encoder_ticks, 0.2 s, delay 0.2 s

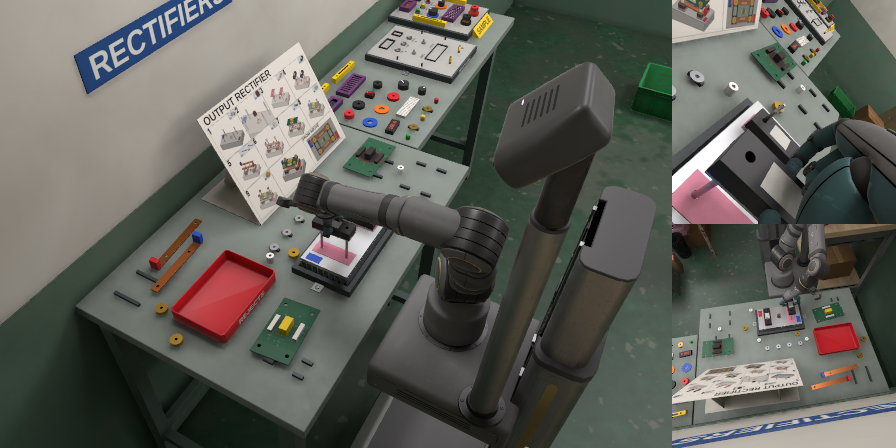R joints 64 -31 69 120 -9 73 94, 355 -2 128, 0 0 -100, 0 -100 0, 18, tips 14 17 91, 15 59 92, 6 37 53. Torso joints 421. Base. Camera -82 774 1032, 35 -62 -71, -87 -49 0
2782,1698,2835,3416,1948,2877,3116,18,14,17,91,15,59,92,6,37,53,421,0,0,2048

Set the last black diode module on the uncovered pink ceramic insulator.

2791,1698,2853,3421,1952,2871,3131,3,14,24,88,15,51,88,6,37,54,421,0,0,2048
